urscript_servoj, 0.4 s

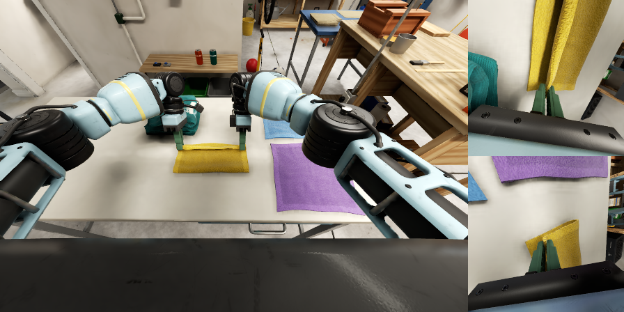R joints 107 -6 -93 30 -76 103 -52, 549 -30 849, -47 0 -88, -88 0 47, 5. L joints 105 22 -86 56 97 -106 -54, 548 200 851, -46 0 -89, -89 -1 46, 5. Torso joints 409. Base. Head 0 55. Camera 185 0 1303, 57 0 -82, 0 -100 0
servoj([1.8659, -0.1033, -1.6296, 0.5317, -1.3283, 1.8001, -0.9150]) # right
rq_move(242) # right
servoj([1.8241, 0.3795, -1.5046, 0.9746, 1.6958, -1.8488, -0.9401]) # left
rq_move(243) # left
set_torso([0.409])
set_base([0.000, 0.000, 0.0000])
set_head([0.0005, 0.9585])

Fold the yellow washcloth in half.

servoj([1.8742, -0.0736, -1.6266, 0.5992, -1.3296, 1.7833, -0.8786]) # right
rq_move(208) # right
servoj([1.8284, 0.3953, -1.5007, 1.0094, 1.6916, -1.8392, -0.9219]) # left
rq_move(208) # left
